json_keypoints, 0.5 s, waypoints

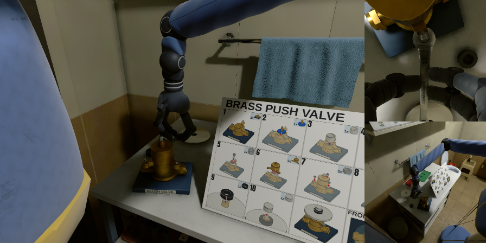R 720 24 885, 3 4 -100, 18 98 4, 6, tips 0 -16 159, 15 12 161, -15 13 161. Camera 69 -281 1276, 84 36 -42, 37 -93 -4
{"arm": {"points": [716.4, 19.6, 1004.8, 717.5, 11.7, 884.4, 722.3, 37.1, 885.6], "thumb": [0.0, -15.6, 159.4], "index": [15.2, 12.4, 160.6], "middle": [-15.2, 13.1, 160.8]}}

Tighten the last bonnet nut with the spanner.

{"arm": {"points": [712.1, 7.6, 1004.8, 711.8, 2.1, 884.5, 719.1, 20.7, 885.3], "thumb": [0.0, -5.1, 152.7], "index": [15.2, 4.6, 156.1], "middle": [-15.2, 3.3, 155.9]}}
